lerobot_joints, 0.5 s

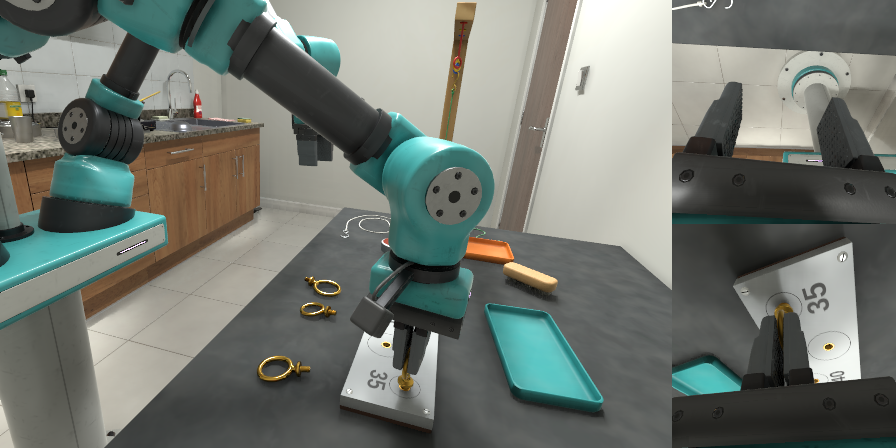R joints -11 60 70 -24 57 125, 771 -137 67, 0 0 -100, -99 16 0, 5. L joints -9 19 122 -31 41 -155, 520 261 200, 7 -1 -100, -13 -99 0, 65. Camera 773 -498 331, -24 91 -33, 96 28 6
{"right_j1.pos": -11.3, "right_j2.pos": 59.5, "right_j3.pos": 70.2, "right_j4.pos": -23.6, "right_j5.pos": 56.7, "right_j6.pos": 124.8, "right_grip.pos": 5, "left_j1.pos": -8.5, "left_j2.pos": 19.1, "left_j3.pos": 122.5, "left_j4.pos": -31.2, "left_j5.pos": 41.5, "left_j6.pos": -155.4, "left_grip.pos": 70}

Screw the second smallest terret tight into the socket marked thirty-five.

{"right_j1.pos": -11.3, "right_j2.pos": 59.5, "right_j3.pos": 70.2, "right_j4.pos": -23.5, "right_j5.pos": 56.7, "right_j6.pos": 168.6, "right_grip.pos": 30, "left_j1.pos": -8.5, "left_j2.pos": 19.1, "left_j3.pos": 122.5, "left_j4.pos": -31.2, "left_j5.pos": 41.5, "left_j6.pos": -155.4, "left_grip.pos": 70}
